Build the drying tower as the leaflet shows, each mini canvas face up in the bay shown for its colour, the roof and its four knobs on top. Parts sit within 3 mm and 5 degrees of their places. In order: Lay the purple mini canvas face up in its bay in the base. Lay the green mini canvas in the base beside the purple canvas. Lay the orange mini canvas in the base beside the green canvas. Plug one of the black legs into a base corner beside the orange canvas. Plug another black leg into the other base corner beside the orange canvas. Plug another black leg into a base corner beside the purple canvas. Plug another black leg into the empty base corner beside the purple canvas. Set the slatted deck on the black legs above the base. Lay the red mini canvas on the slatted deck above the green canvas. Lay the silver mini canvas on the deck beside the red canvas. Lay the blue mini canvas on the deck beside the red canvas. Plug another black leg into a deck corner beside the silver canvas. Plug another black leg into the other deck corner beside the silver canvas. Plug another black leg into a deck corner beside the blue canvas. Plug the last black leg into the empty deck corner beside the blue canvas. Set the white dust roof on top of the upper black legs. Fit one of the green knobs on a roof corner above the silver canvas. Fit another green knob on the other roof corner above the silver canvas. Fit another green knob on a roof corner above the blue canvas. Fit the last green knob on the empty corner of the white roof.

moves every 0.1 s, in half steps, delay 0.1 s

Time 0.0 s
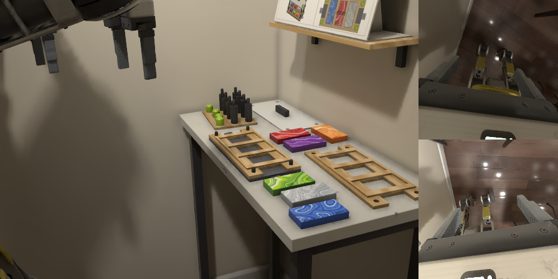C521 R464546453500600500554500416110e471501382 L403552506500600500555500416110e356467552

hold
B501500497
B502500490
B504500480
B507500470
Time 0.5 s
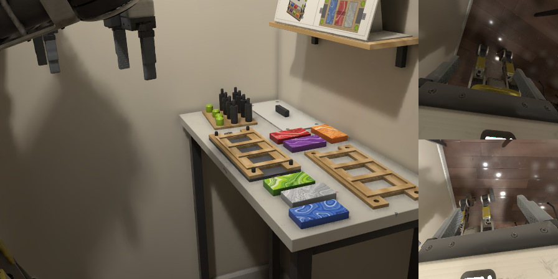C521 R465546451500600500553500415110e471501380 L404552506500600500553500415110e358467552

L502500499 B509500461
B510499453
R499500498 B512499445
B514499439
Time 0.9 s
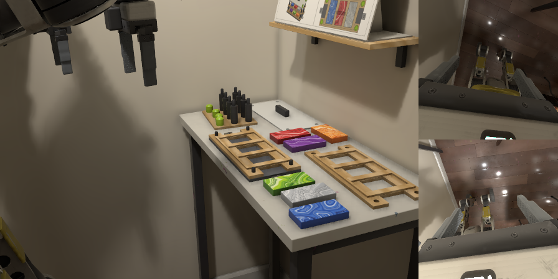C521 R468546440500600500541500409110e465501370 L415552502500600500541500409110e373467554

B515499433
R502500499 B515499428
B516499425
R499500498 L499500498 B517499423
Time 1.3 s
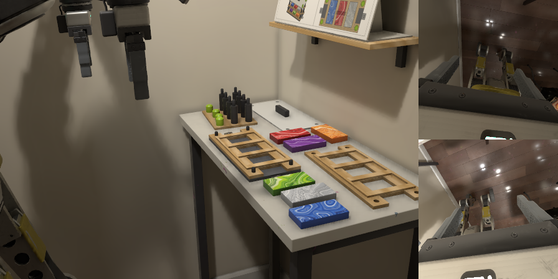C521 R470546420500600500521500402110e453501354 L431552493500600500521500402110e400467553

B517499422
B517499422
B517499424
B516499427
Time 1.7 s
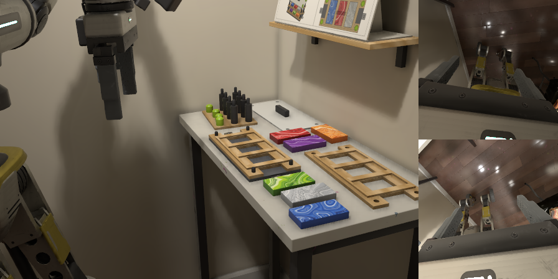C521 R467546399500600500497500400110e434502338 L447552478500600500497500400110e431467544

B515499431
B514499437
B512499443
B511499450
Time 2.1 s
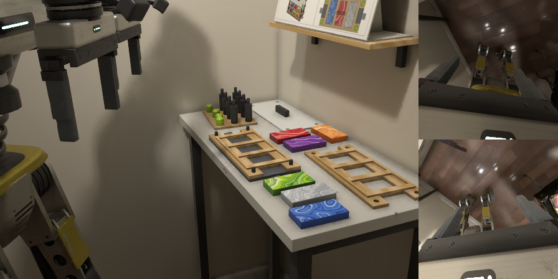C521 R460546382500600500476500403110e415502329 L457552463500600500476500403110e457467530

B509500458
R501500502 B507500467
B505500477
B503500487
